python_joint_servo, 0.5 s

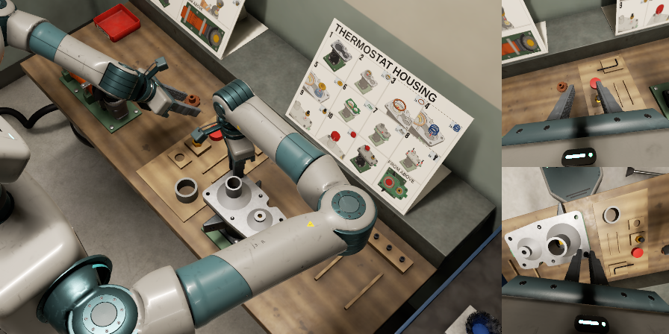R joints 86 21 -91 107 -95 88 -69, 539 -25 1030, 0 0 -100, 42 91 0, 18. L joints 69 55 -90 129 -148 70 75, 606 230 990, 62 -10 -78, -16 -99 1, 54. Torso joints 818. Base. Camera 32 -588 2234, 38 38 -84, 71 -70 0
right.servo_j([1.499, 0.360, -1.596, 1.868, -1.650, 1.542, -1.202])
right.gripper.move(0.018)
left.servo_j([1.213, 0.958, -1.575, 2.252, -2.578, 1.229, 1.309])
left.gripper.move(0.054)
torso.move(0.818)
base.move(0.000, 0.000, 0.000)

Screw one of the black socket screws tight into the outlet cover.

right.servo_j([1.523, 0.356, -1.624, 1.867, -1.637, 1.520, -2.485])
